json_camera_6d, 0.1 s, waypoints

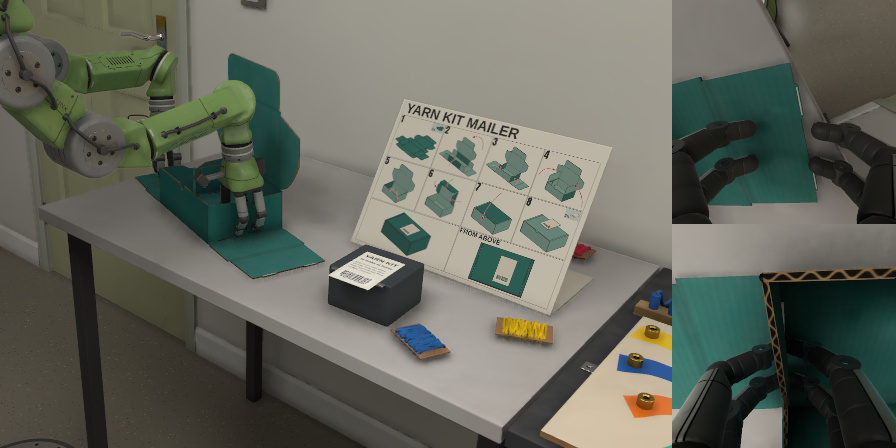R -180 7 1534, 3 89 45, -55 -36 76, 0, tips 18 -6 145, 18 8 146, -18 7 143, -18 -7 143. L -397 -115 1829, 2 97 25, -33 -23 92, 47, tips 18 31 130, 18 -32 130, -18 -31 131, -18 32 130. Base. Camera 642, 5 -92 -40
{"right": {"position": [-0.180, 0.007, 1.534], "rotation": [-0.837, 0.268, -0.476, -0.546, -0.363, 0.755], "gripper": 0.000, "thumb": [0.018, -0.006, 0.145], "index": [0.018, 0.008, 0.146], "middle": [-0.018, 0.007, 0.143], "ring": [-0.018, -0.007, 0.143]}, "left": {"position": [-0.397, -0.115, 1.829], "rotation": [-0.944, 0.096, -0.317, -0.331, -0.228, 0.916], "gripper": 0.047, "thumb": [0.018, 0.031, 0.130], "index": [0.018, -0.032, 0.130], "middle": [-0.018, -0.031, 0.131], "ring": [-0.018, 0.032, 0.130]}, "base": [0.000, 0.000, 0.000]}

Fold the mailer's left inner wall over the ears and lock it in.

{"right": {"position": [-0.181, 0.023, 1.537], "rotation": [-0.837, 0.263, -0.480, -0.547, -0.357, 0.757], "gripper": 0.000, "thumb": [0.018, 0.006, 0.139], "index": [0.018, -0.001, 0.144], "middle": [-0.018, -0.005, 0.139], "ring": [-0.018, 0.005, 0.139]}, "left": {"position": [-0.394, -0.113, 1.826], "rotation": [-0.944, 0.177, -0.279, -0.317, -0.241, 0.917], "gripper": 0.048, "thumb": [0.018, 0.031, 0.131], "index": [0.018, -0.032, 0.130], "middle": [-0.018, -0.031, 0.130], "ring": [-0.018, 0.032, 0.130]}, "base": [0.000, 0.000, 0.001]}
